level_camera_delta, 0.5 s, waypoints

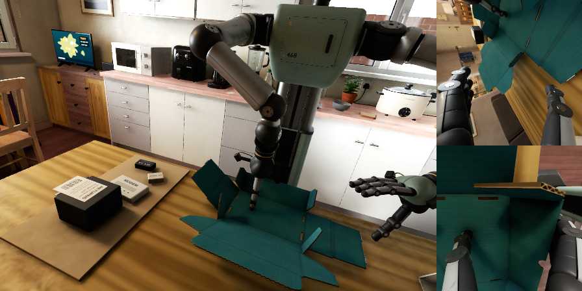R 181 467 647, 4 99 10, 32 -11 94, 126, tips 0 -76 145, 23 78 144, 0 76 145, -23 75 146. L 403 344 425, -85 52 -10, 52 84 -12, 126, tips 0 75 145, 23 -74 147, 0 -73 147, -23 -74 147. Base. Camera 1313, 4 43 90, 100 -9 0

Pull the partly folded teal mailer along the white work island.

R499506499502501499494t500506503i500494503m500496502r500497500 L451536469493503497500t500500500i500501500m500499499r500500500 B500500500
